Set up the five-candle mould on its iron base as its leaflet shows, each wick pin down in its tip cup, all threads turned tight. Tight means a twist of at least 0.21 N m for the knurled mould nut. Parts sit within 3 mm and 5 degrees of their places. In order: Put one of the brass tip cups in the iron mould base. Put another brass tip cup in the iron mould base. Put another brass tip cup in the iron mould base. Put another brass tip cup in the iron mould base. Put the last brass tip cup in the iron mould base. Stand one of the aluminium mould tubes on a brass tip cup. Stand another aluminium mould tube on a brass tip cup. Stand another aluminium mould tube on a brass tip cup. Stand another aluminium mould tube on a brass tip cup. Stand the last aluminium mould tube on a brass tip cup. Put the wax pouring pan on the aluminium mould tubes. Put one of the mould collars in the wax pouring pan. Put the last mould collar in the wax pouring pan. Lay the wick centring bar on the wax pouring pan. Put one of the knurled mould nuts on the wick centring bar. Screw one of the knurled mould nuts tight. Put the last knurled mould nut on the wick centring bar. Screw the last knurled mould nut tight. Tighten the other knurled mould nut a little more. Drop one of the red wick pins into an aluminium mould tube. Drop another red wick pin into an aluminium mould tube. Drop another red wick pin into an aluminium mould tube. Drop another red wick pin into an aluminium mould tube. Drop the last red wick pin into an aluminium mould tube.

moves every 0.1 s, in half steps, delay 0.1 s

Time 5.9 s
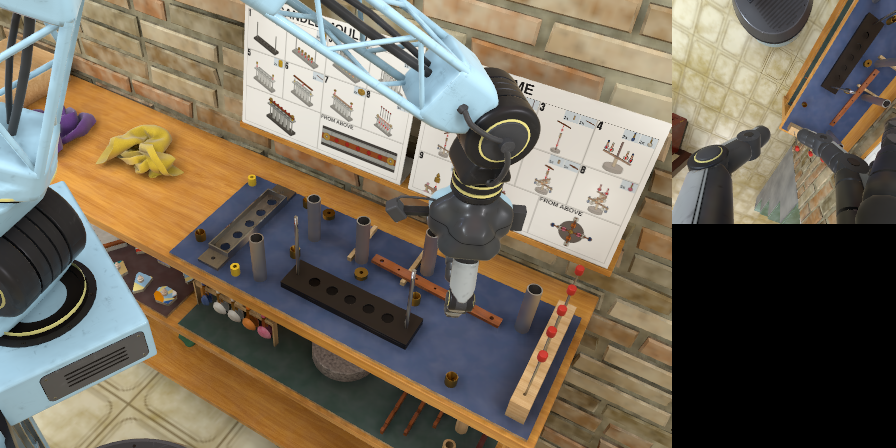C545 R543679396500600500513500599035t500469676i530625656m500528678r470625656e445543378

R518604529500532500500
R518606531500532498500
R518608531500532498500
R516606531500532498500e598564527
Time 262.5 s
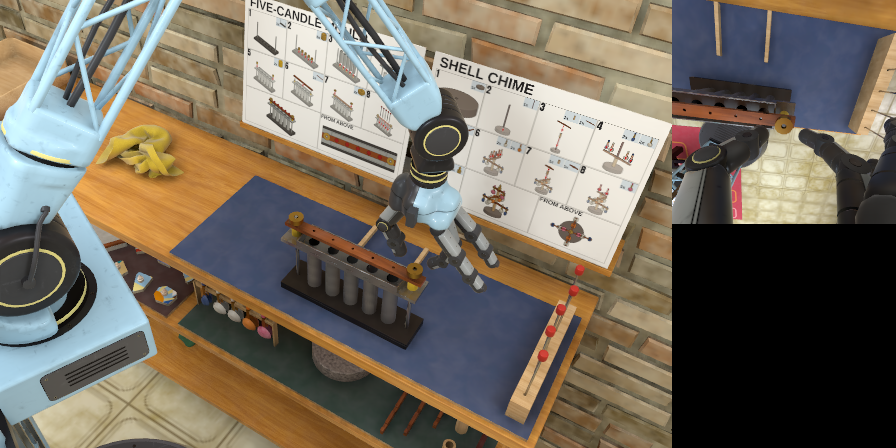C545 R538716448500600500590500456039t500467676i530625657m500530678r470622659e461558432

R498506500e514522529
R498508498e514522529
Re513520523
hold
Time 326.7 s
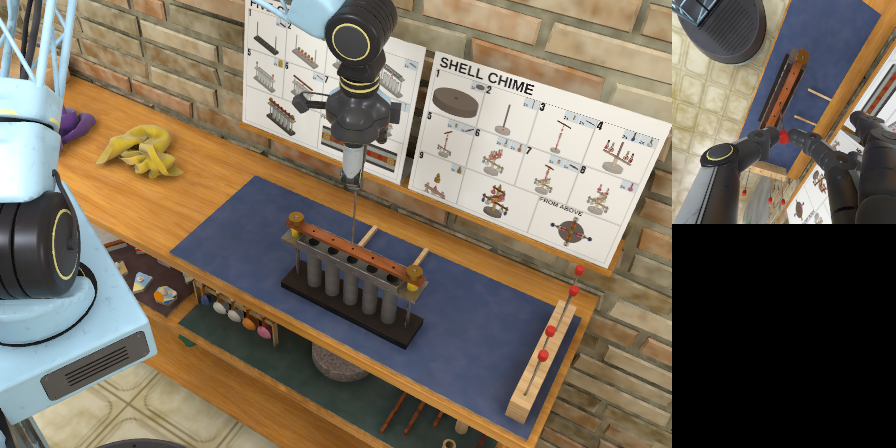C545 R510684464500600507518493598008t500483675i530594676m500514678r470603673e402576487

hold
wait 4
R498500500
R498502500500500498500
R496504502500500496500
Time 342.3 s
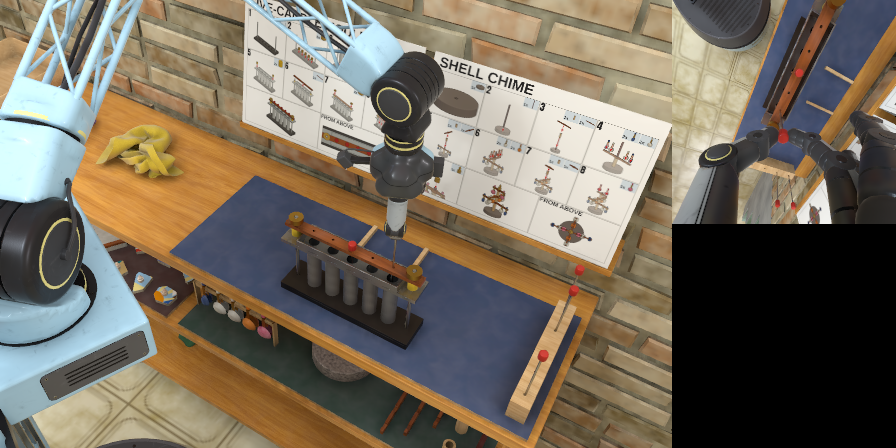C545 R528704454503600506517493598009t500482675i530595677m500514677r470595676e427588492

R498580498
R498570498
R498558498
R496542498
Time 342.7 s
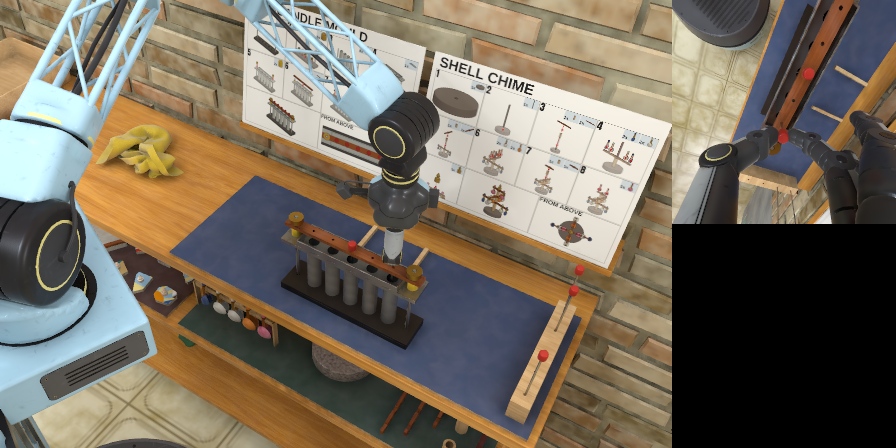C545 R529719454503600506517493598009t500482675i530595677m500514677r470595676e433596495

R496528500
R498516498
R498510498
hold
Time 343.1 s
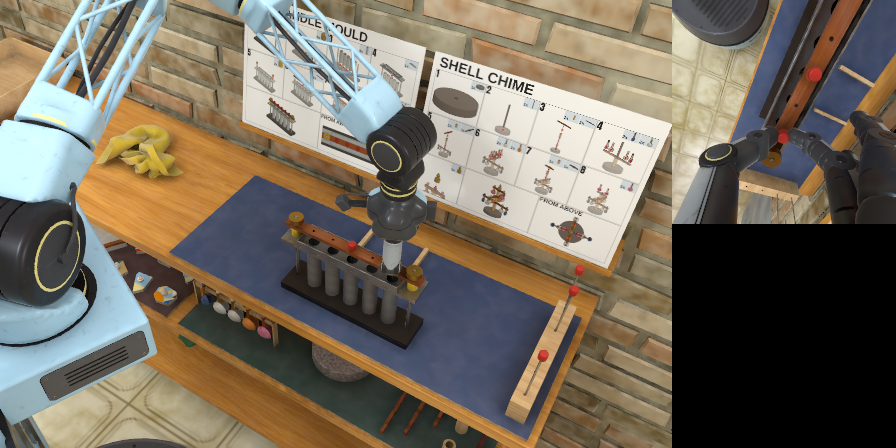C545 R528725454503600506517493598009t500482675i530595677m500514677r470595676e436599496

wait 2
R498502498t500511496m500483493
Rt500499500m500499500
Rm500501500
R498498500
R498492500t500500499
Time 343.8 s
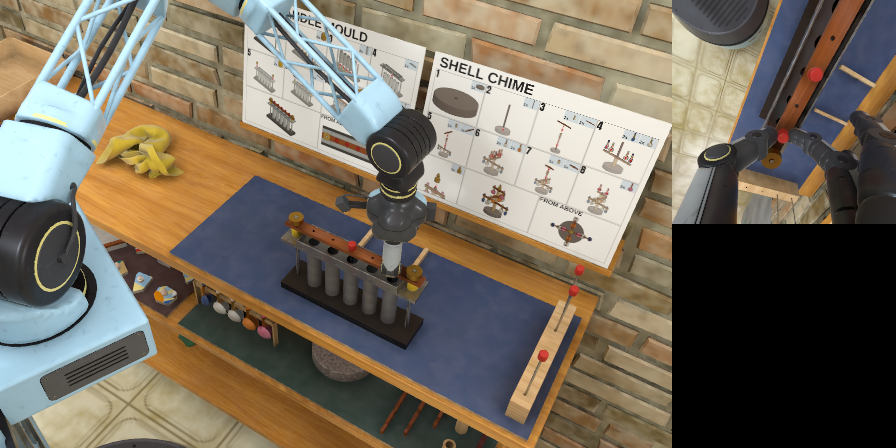C545 R528725454503600506517493598013t500480675i530595677m500516678r470595676e436599496

R500482498t500499500m500500499
R505468488t500495500i500502499m500504500r500502499
R517454477t500490500i500516491m500512500r500515492
R536448460498502500500t500490500i500519489r500517491e537506488
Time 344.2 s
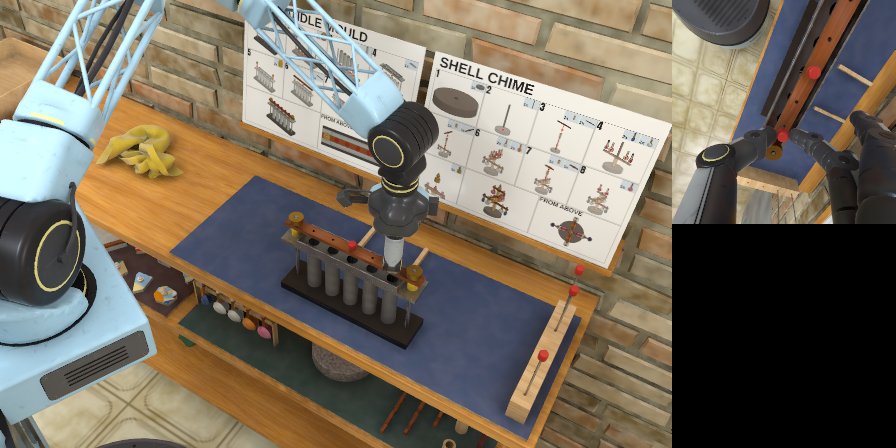C545 R529720452503600506517493598017t500477675i530595676m500518678r470596676e435597495

R551452447498502502500t500494500i500519488m500507500r500520488
R565468437496502502500t500499500i500516489r500516489
R575480430i500512491r500512490
R580494428498502500500i500508493r500508493
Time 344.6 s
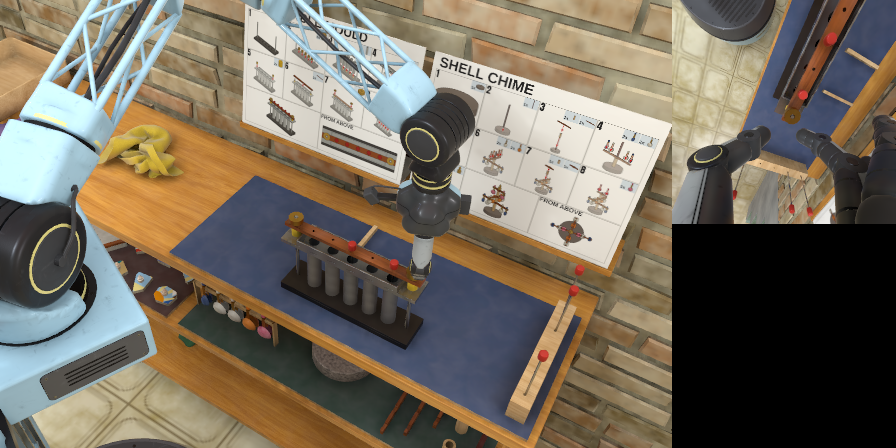C545 R541712442502600504518495598033t500470675i530619662m500527678r470619662e444596490

R585502430498502500500
R585510432498500500500i500503497r500505496
R583514432498500500500
R583516432498500500500i500505496r500504496
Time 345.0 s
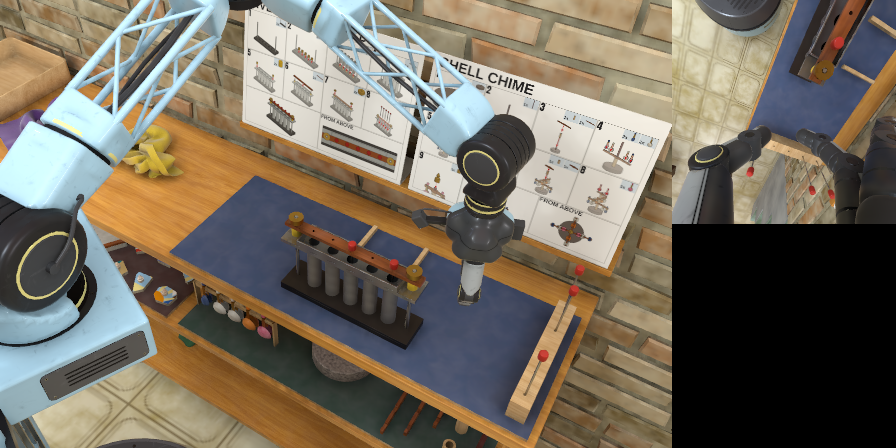C545 R559712428501600503518497598032t500471675i530620661m500527678r470622659e462601482

R583518434498500500500i500505496
R585518434498498498500
R581518436498498498500i500501499
R569520444498500498500i500501499
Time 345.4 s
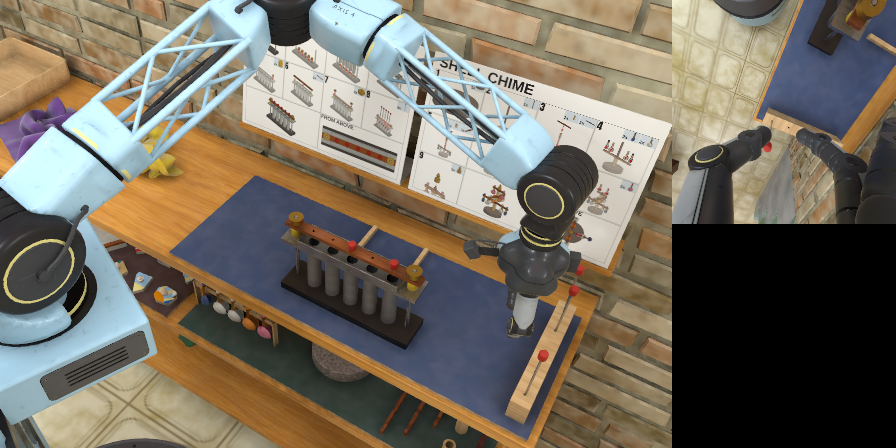C545 R577715414500600501518499598032t500471675i530624658m500527678r470625657e480609472

R552522457
R531518476
R513512489
hold
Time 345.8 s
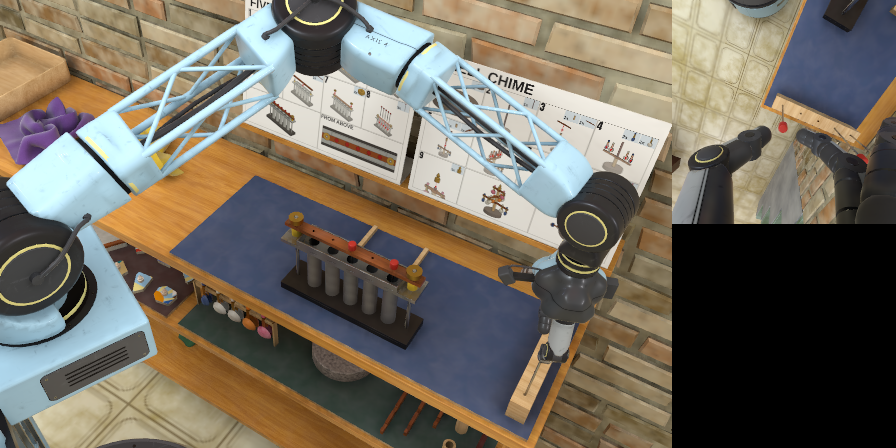C545 R587719407499600500518500598032t500471675i530623658m500527678r470625656e491616463

R498502498
hold
hold
hold
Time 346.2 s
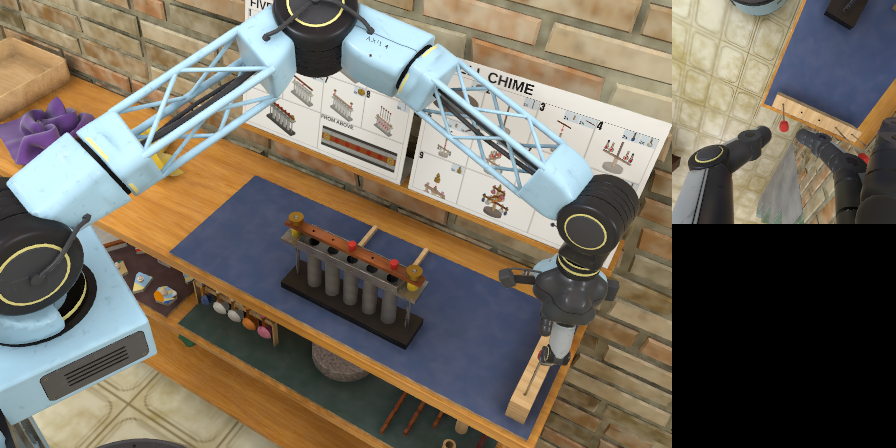C545 R587720406500600500518500598032t500471675i530623658m500527678r470625656e492616463

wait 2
R500504500
R500510500504500502500
R502520498506500502500
R504528496508500502500
R502534496506500502500
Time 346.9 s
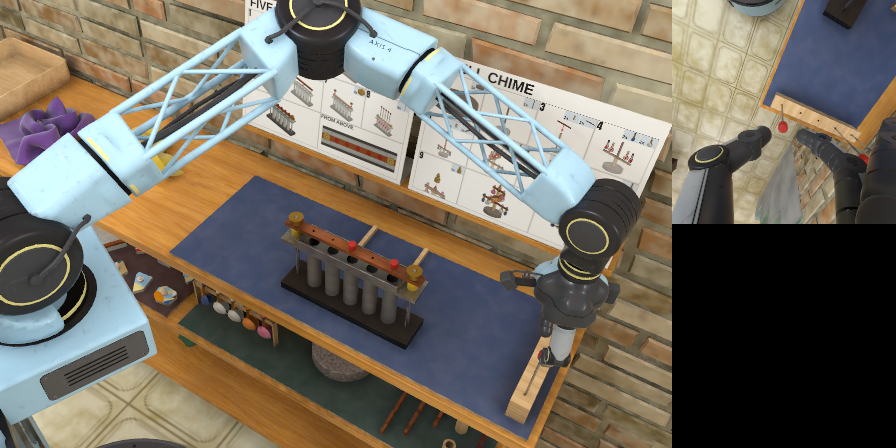C545 R588722407499600502518498598032t500471675i530623658m500527678r470625656e493617461

R500532498
R498524500502500500500
R498514500
R498506498
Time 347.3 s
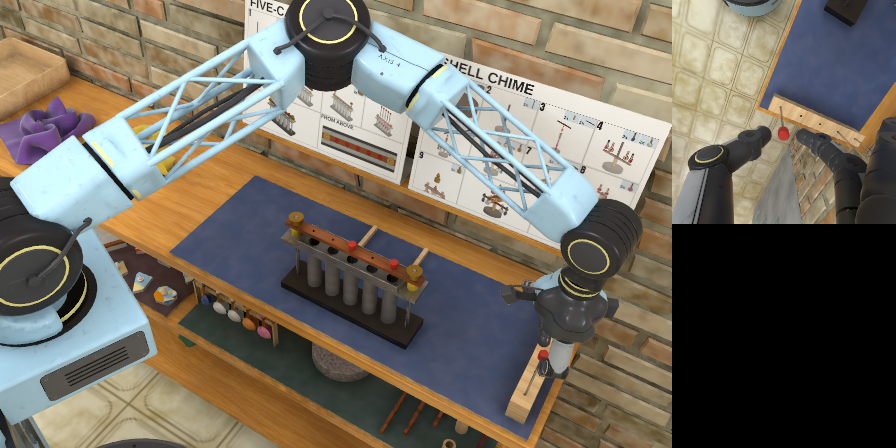C545 R588728406498600505518496598032t500471675i530623658m500527678r470625656e496620459

hold
hold
Rm500498500
Rt500504500m500495500
hold
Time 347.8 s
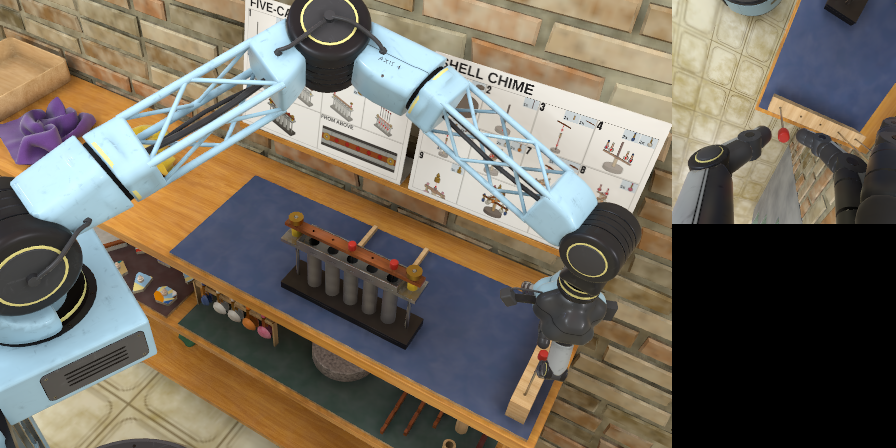C545 R589729406498600505518495598032t500471675i530623658m500526678r470625656e496621459

Rm500495500
Rt500504500m500495500
Rt500504500m500495500
Rm500495500
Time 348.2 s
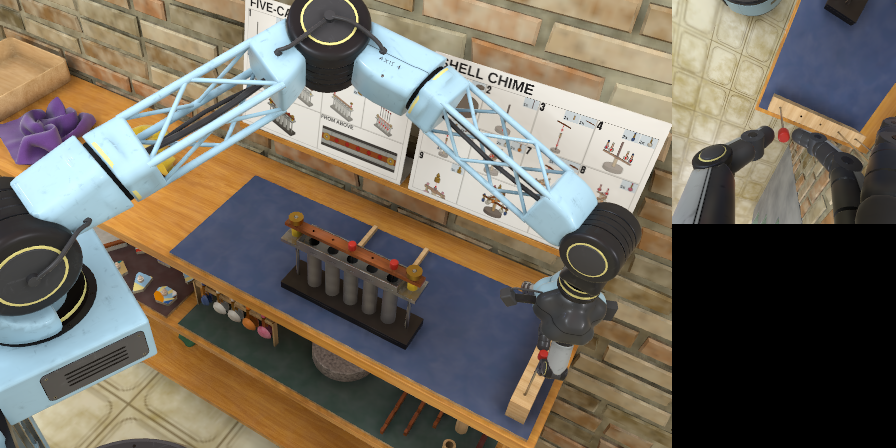C545 R589729406498600505518495598021t500475675i530623658m500520678r470625656e496621459

Rt500504501m500495500
Rt500504501m500495500
Rt500504500m500495500
Rt500501499m500498499
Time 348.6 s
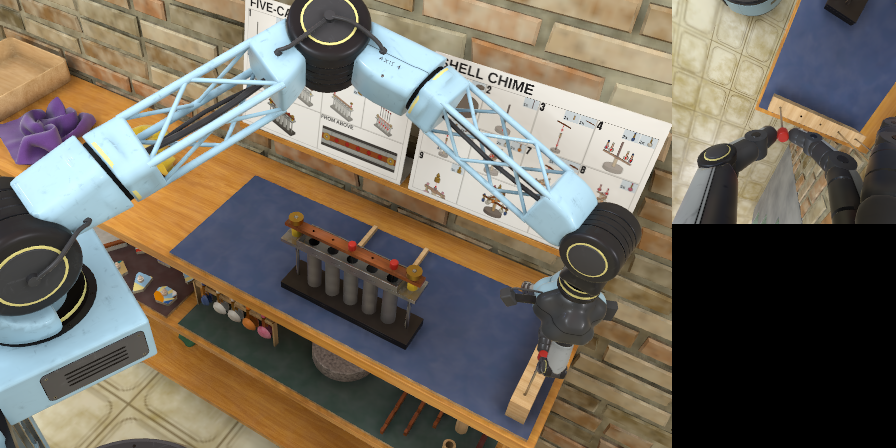C545 R589729406498600505518495598013t500479676i530623658m500515678r470625656e496621459

Rt500508496i500499500m500486494r500496503
Rt500516493i500496503m500475487r500493506
Rt500522490i500493506m500467482r500493506
Ri500493505m500469483r500492506
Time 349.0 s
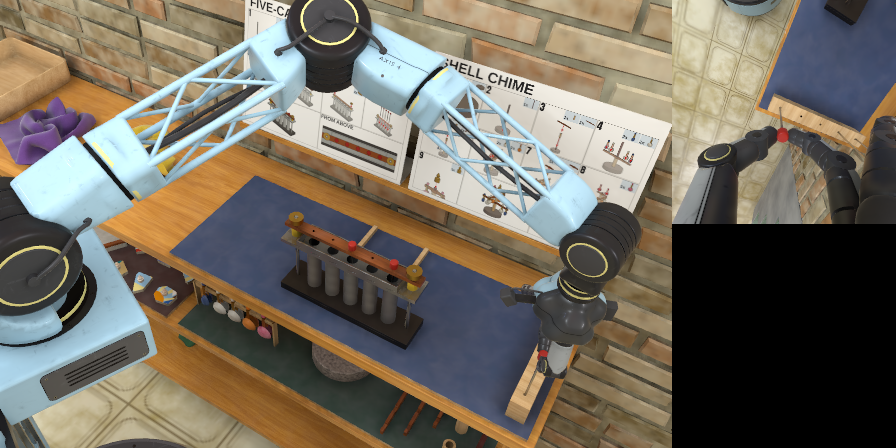C545 R589729406498600505518495598009t500481675i530617663m500513677r470621660e496621459

R498494500i500494504m500469483r500492506
R498484500i500495504r500492506
R496466500i500492505r500492505
R496450498i500492505r500492505
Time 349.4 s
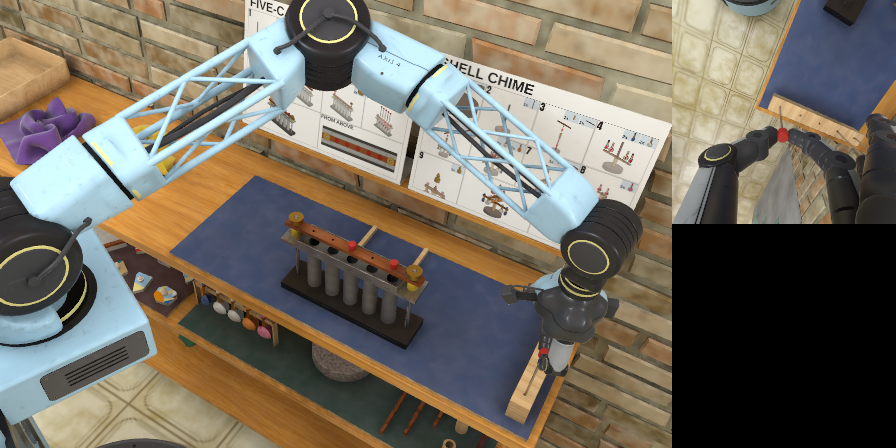C545 R589727406499600505518495598008t500481675i530610668m500513677r470612667e496620459

R496438500i500495503r500492505
R496436500i500496502r500492505
R486436509i500497502r500492504
R469440518i500497502r500493504
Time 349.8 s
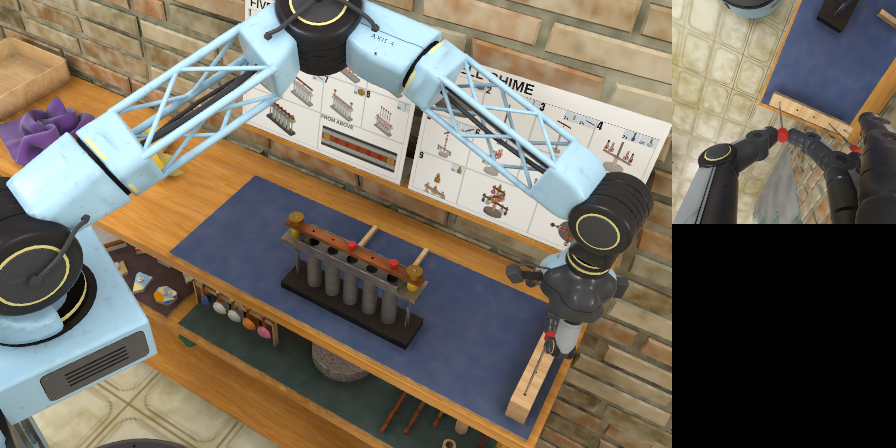C545 R588716406499600505518495598008t500481675i530604672m500513677r470603672e493613459

R447446531
R430450540r500496502
R418454546i500501499e437474555
R412456551e429474558
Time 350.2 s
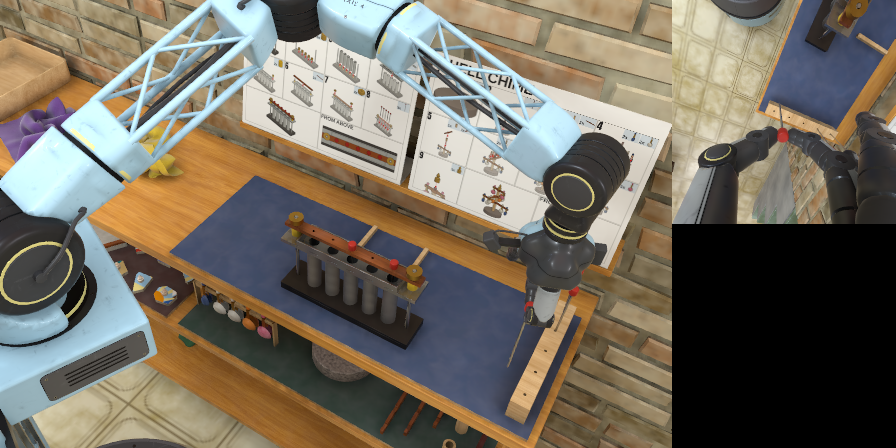C545 R579705412499600506518494598008t500481675i530601674m500513677r470597676e483604465

R411458553498498502500
R411458553i500498501
R411458553
R411458555
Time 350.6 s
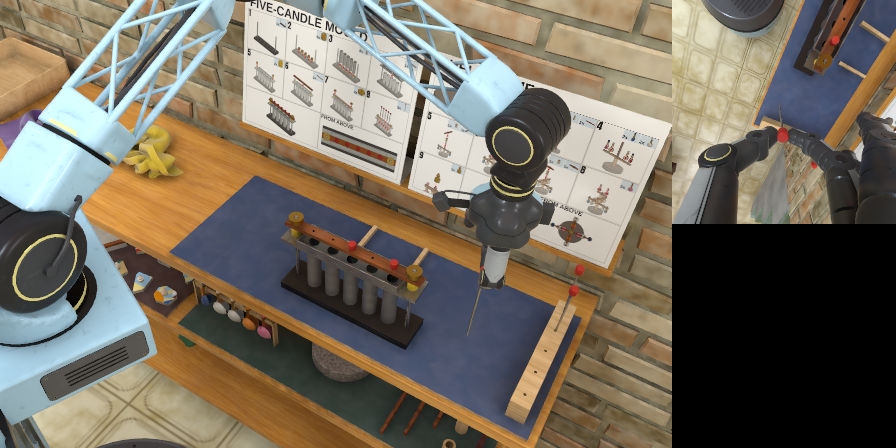C545 R559695424499600505518495598008t500481675i530601674m500513677r470595677e465594475

R411458557
R413460559
R415462562
R417466568500500500500
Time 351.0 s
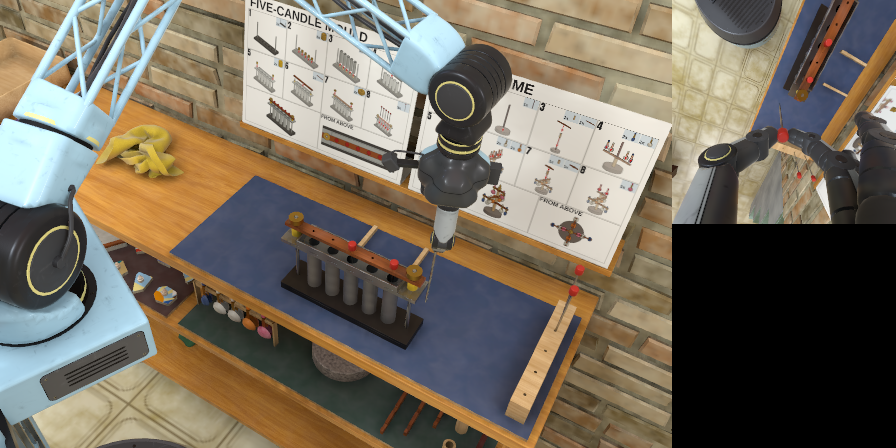C545 R541686435499600505518495598008t500481675i530600675m500513677r470595677e445585482

R422474574
R428482578502500500500
R440494575502500500500
R451504567502500498500
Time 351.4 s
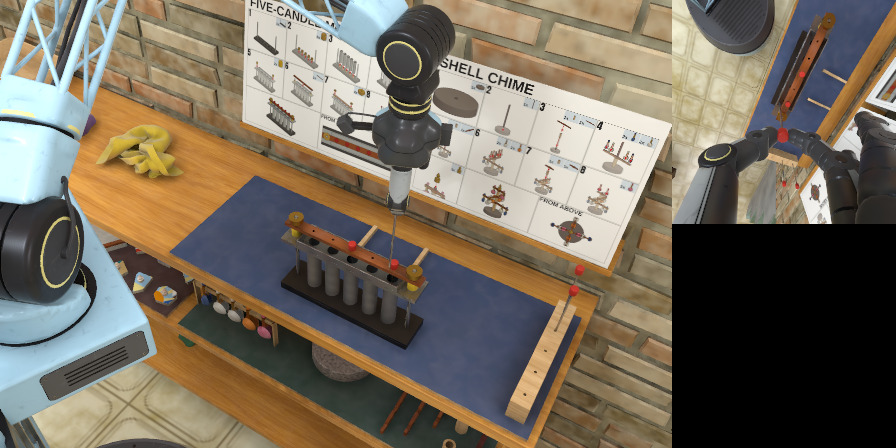C545 R526681450500600506518494598008t500481675i530600675m500513677r470595677e423581487

R466514548
R481518529
R493516510
hold
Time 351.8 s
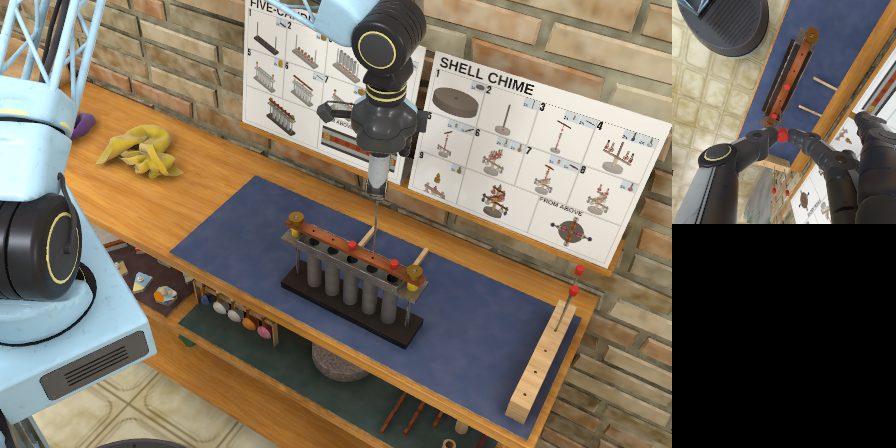C545 R520684459501600506518494598008t500481675i530600675m500513677r470595677e413582490

R498502498
hold
hold
hold
hold
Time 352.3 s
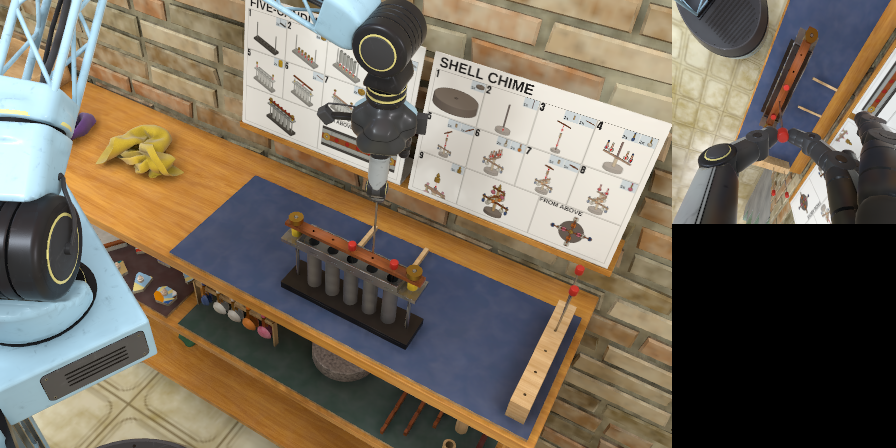C545 R520685459501600507518493598008t500481675i530600675m500513677r470595677e413582491

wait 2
R496500498
R496502500
R494504500500500498500
R494506500
R494508498500500498500
R496510498
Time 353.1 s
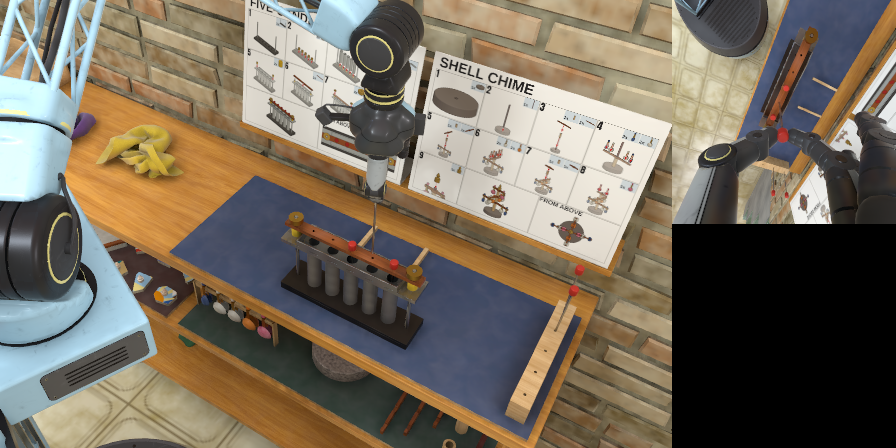C545 R519685459502600507518493598008t500481675i530600675m500513677r470595677e412582491

R498510498
R498510500
R498510500
R498508498
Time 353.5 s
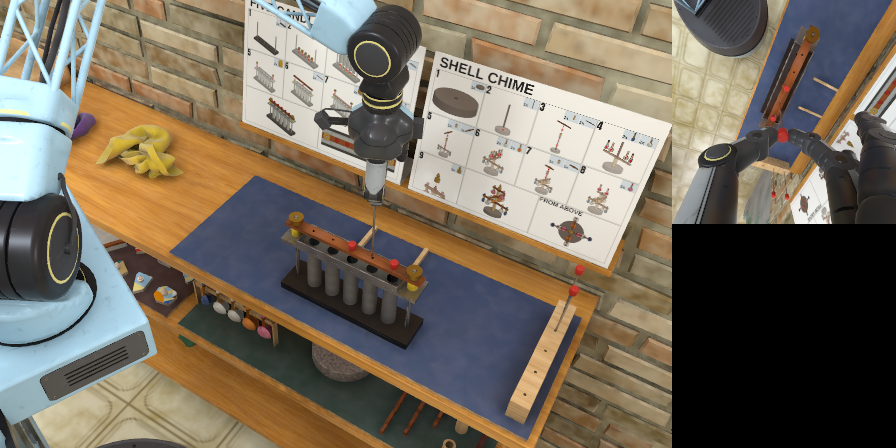C545 R519687459502600507518493598008t500481675i530600675m500513677r470595677e412583491

R498504498
hold
hold
R498512500
R498526498
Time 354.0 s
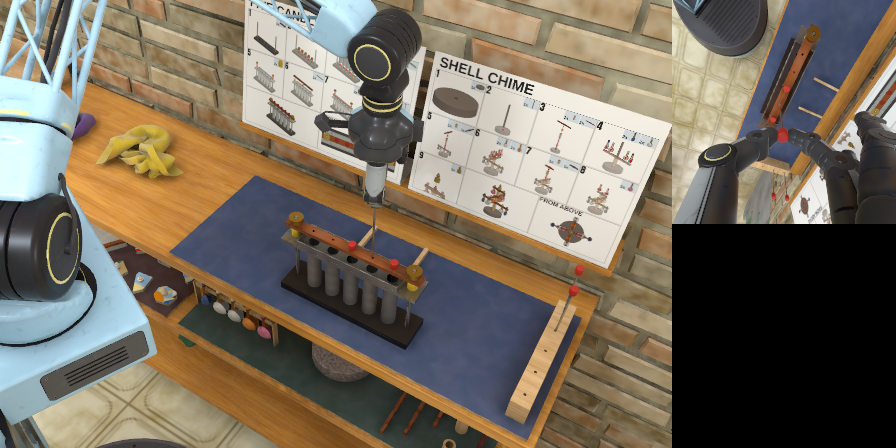C545 R519688459502600507518493598008t500481675i530600675m500513677r470595677e413583492

R498548498
R498564498e535546524
R496578500e539554528
R496582498
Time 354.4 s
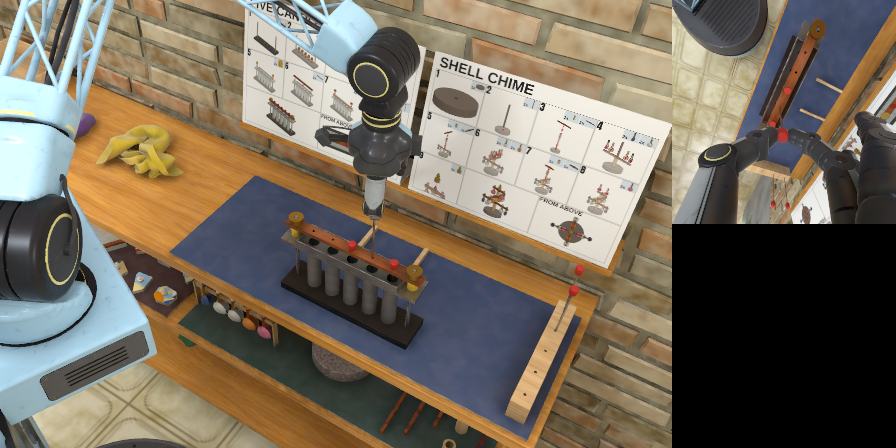C545 R519697459502600507518493598008t500481675i530600675m500513677r470595677e416587494

R498582498
R498582498
R498572498
R496560498
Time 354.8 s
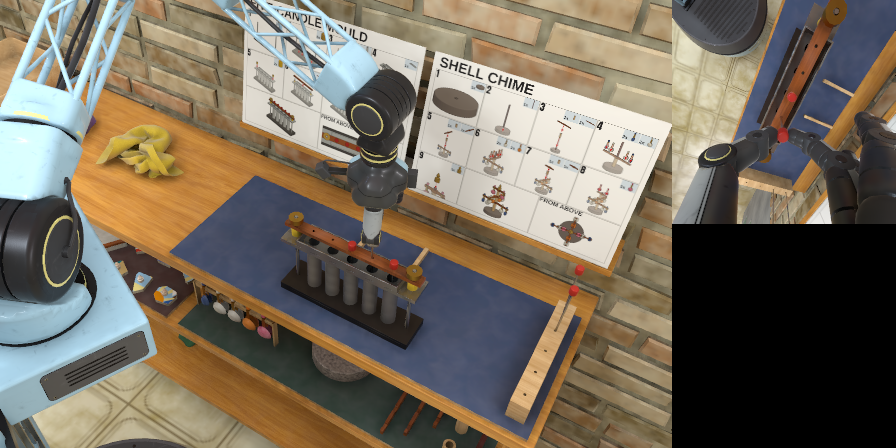C545 R519714459502600507518493598008t500481675i530600675m500513677r470595677e422595498

R496542498
R496530498
R498518498
R496510498
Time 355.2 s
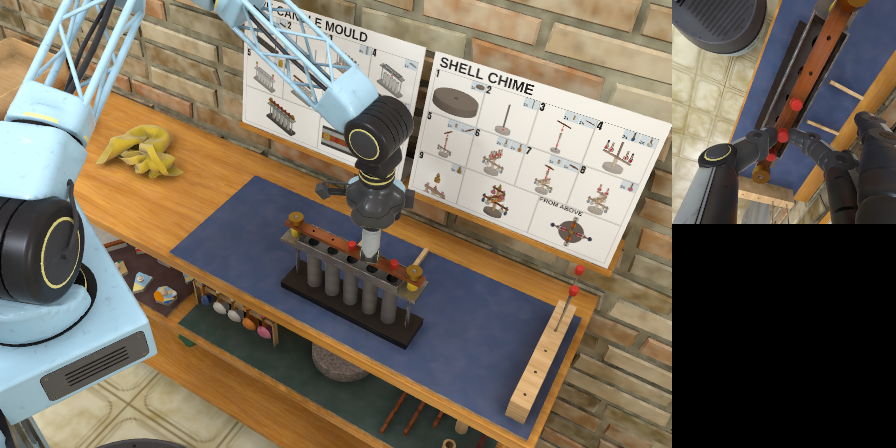C545 R520723459502600507517493598008t500481675i530600675m500513677r470595677e425600500

R496506498
hold
hold
hold
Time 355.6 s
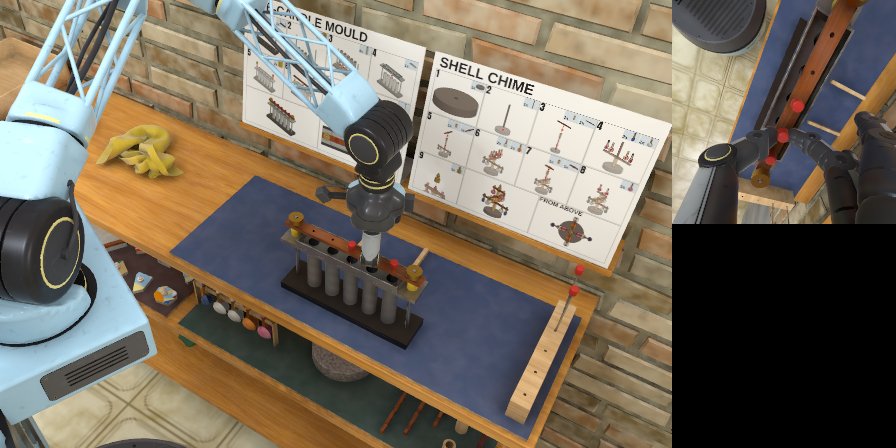C545 R520725459502600507517493598010t500480675i530600675m500514677r470595677e426601500

Rt500511496m500483493
R496502500t500499500m500499500
Rm500501500
R496500500t500499500
R496492498
R498482498t500499500m500500499
R506468494500496500500t500495500i500502499m500504500r500502499
R517460489500490500500t500489500i500513492m500512500r500516492
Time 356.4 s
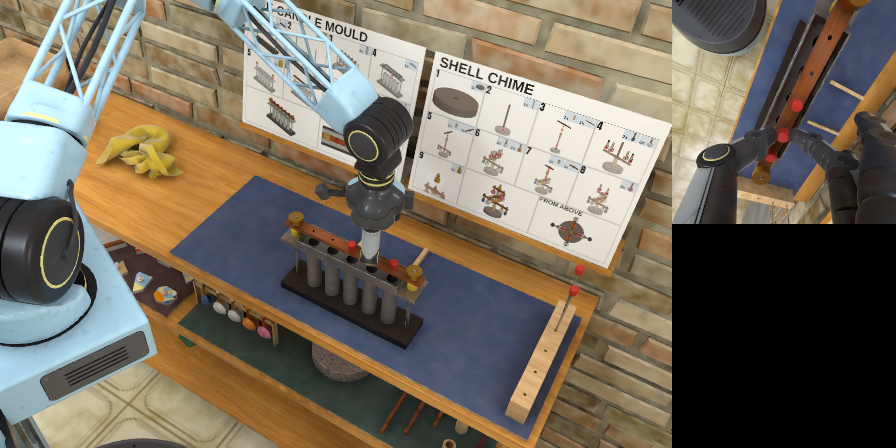C545 R519723459502600507517493598014t500479675i530600675m500516677r470595677e425600499

R537456480498480498500i500515491r500522487e534502490
R553460475498472498500t500494500i500514490m500508500r500522486
R569470478498466498500t500499500i500511491m500502500r500515488
R579480482498464496500t500502500i500509493r500510492
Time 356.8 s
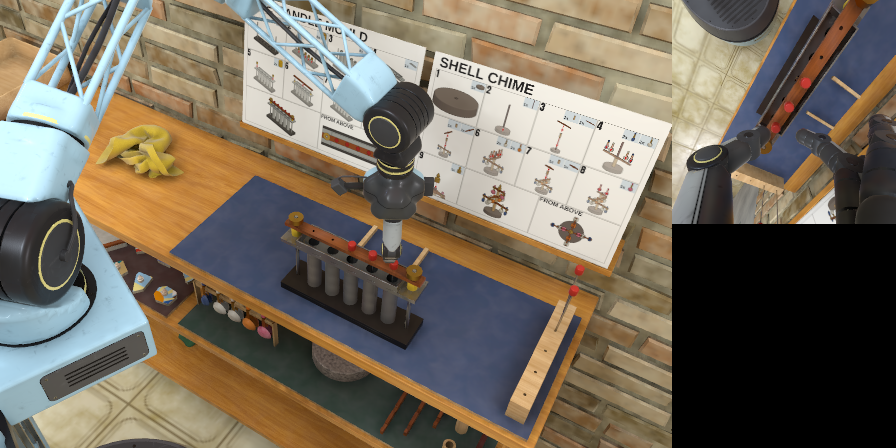C545 R528714456502600506502494600034t500469675i530614666m500527678r470617664e429597496

R587490486498464496500i500509493
R590498491498464496500r500503497
R594504493500464496500i500502498r500501499
R596504493500464494500r500501499
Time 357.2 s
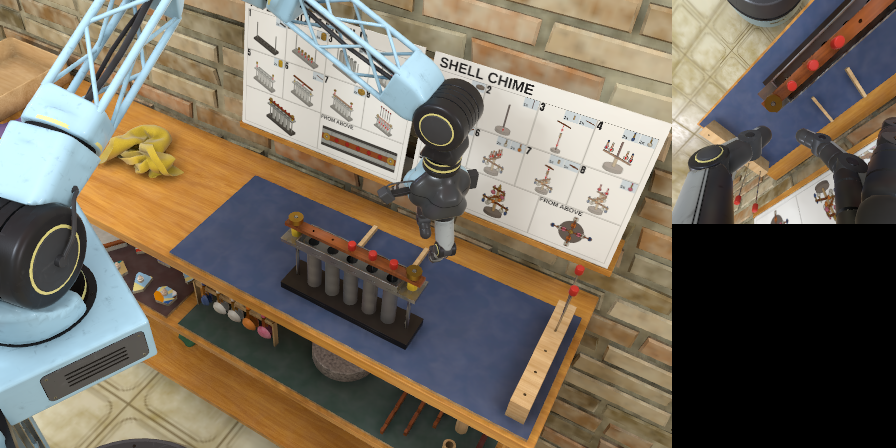C545 R547713454502600505475496597032t500471675i530624658m500526678r470623659e443598492

R596506493500464494500
R596506495500464494500i500503497r500504496
R596508497502464494500r500503497
R598508495502464494500
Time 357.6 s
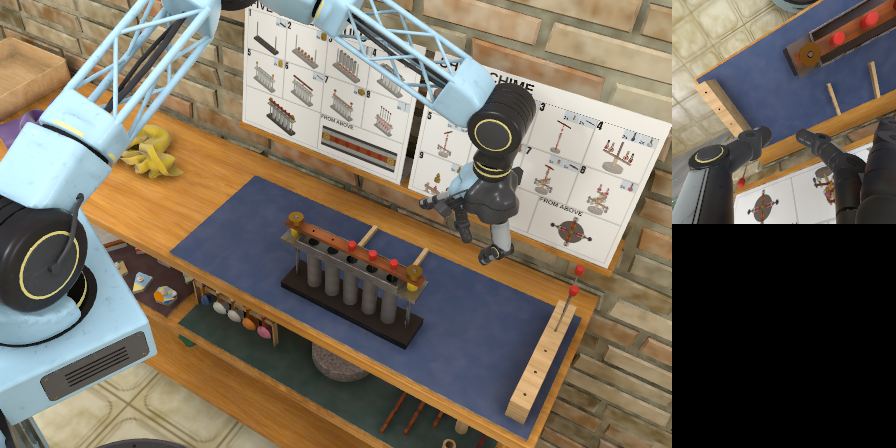C545 R567714453503600505451497587031t500471675i530622660m500526678r470623659e459603485

R596508495502464494500
R598508495502464494500
R596508497502464494500
R596508495502464494500
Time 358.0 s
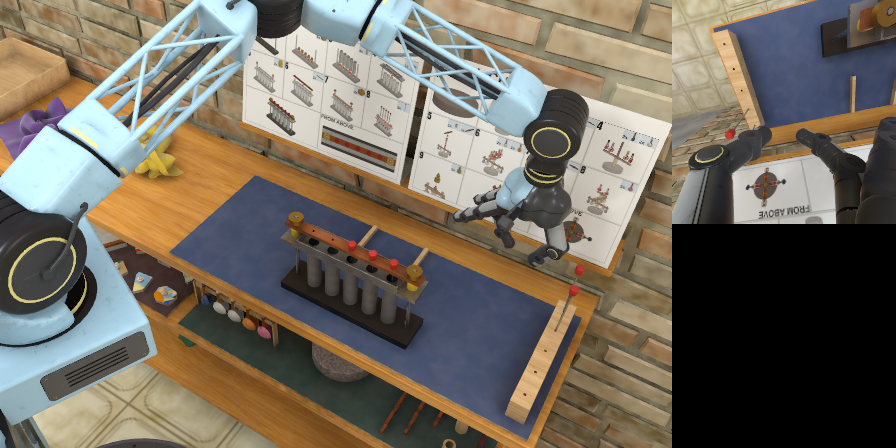C545 R588715453504600506430498571031t500472675i530622659m500526678r470622659e475609477

R594510495504464494500
R590510495504466496500
R576514496504470496500
R558516499502476496500
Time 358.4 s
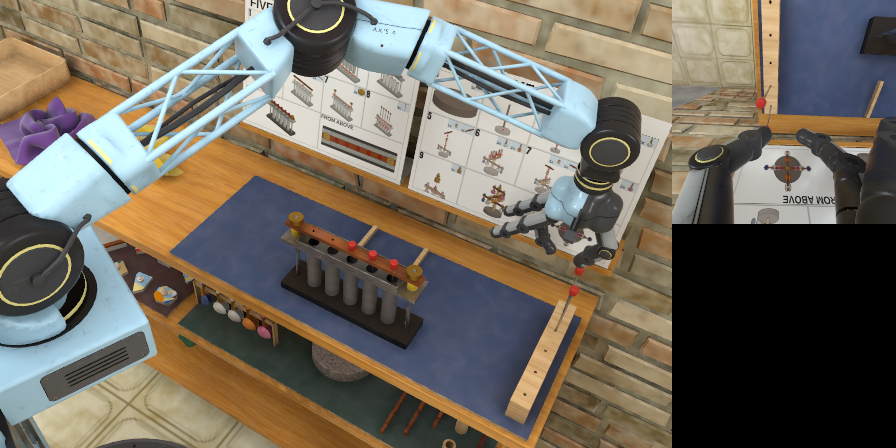C545 R607717452504600508414499551031t500472675i530622659m500526678r470622659e490618465

R534514500502486496500
R516510501502494496500
R504506500
hold
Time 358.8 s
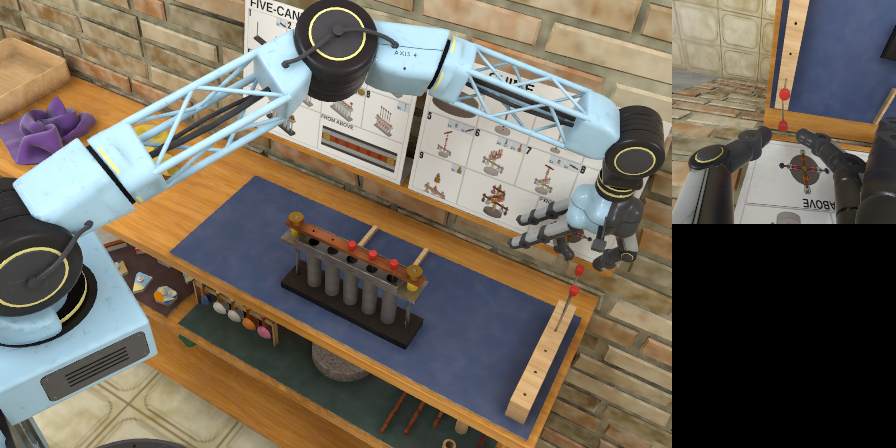C545 R615720452504599509410500543031t500472675i530622659m500526678r470622659e498624459

hold
hold
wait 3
R498506502502500504500
R500514504502498506500
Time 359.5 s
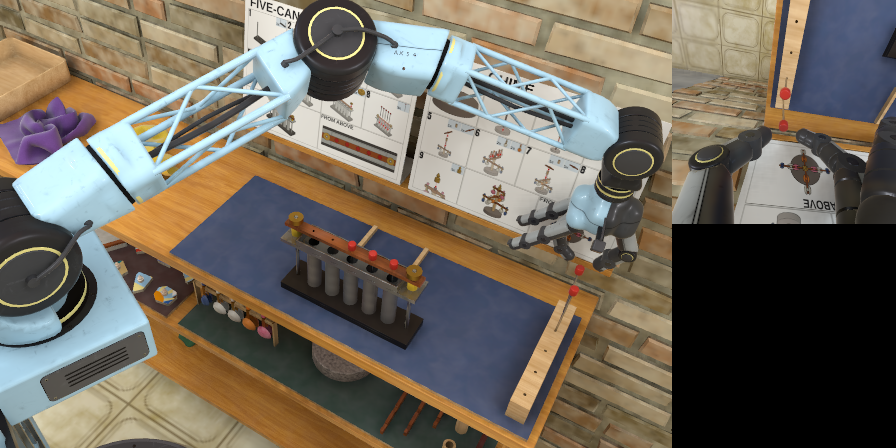C545 R615720452505599510410500543031t500472675i530622659m500526678r470622659e497624459

R502530502502498508500
R500538502500498508500
R498534502500500504500
R498522502
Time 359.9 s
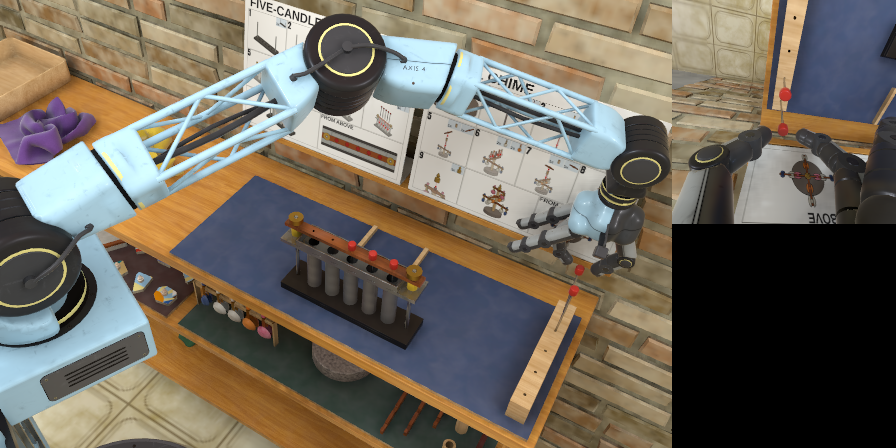C545 R615724453500599511409496542031t500472675i530622659m500526678r470622659e501630455

R496510498
hold
R498500498
hold
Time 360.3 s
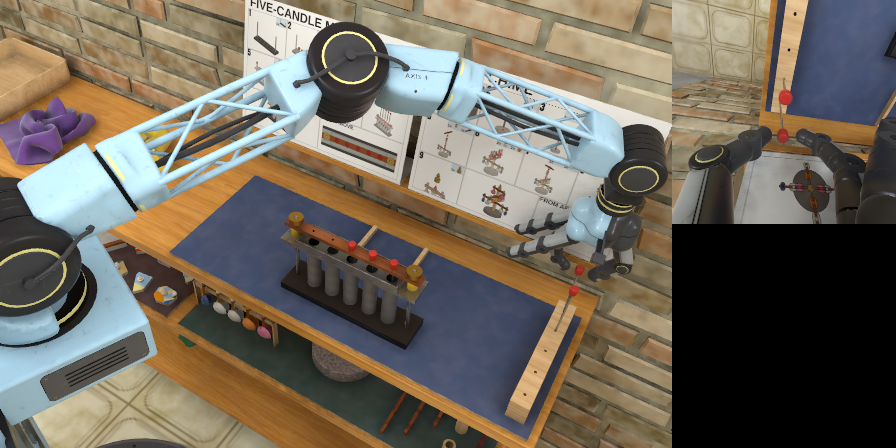C545 R615729453499599511410495542031t500472675i530622659m500526678r470622659e502632455

Rt500500501i500502498r500502498
Rt500504501m500496501
hold
Rt500505500i500503497m500496500r500503497
Rt500506500m500494500
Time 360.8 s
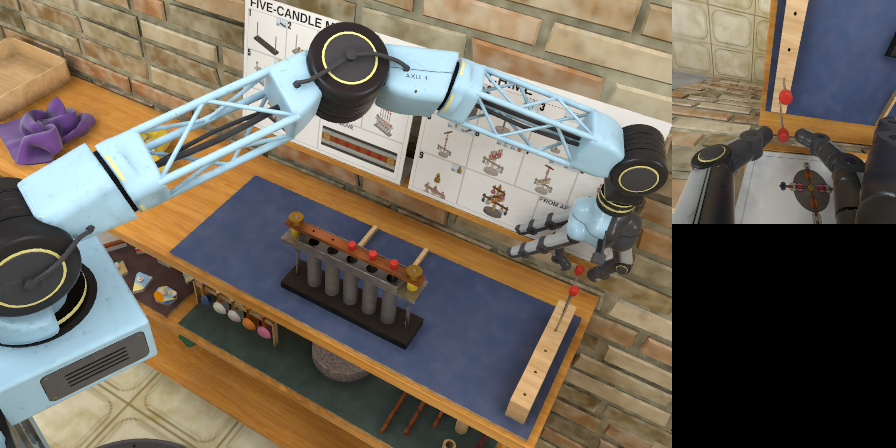C545 R615728454499599511410495542027t500474676i530621660m500524678r470621660e502632455

Rt500506500m500494500
Rt500505500
Rt500505500m500494500
Rt500505500m500494500
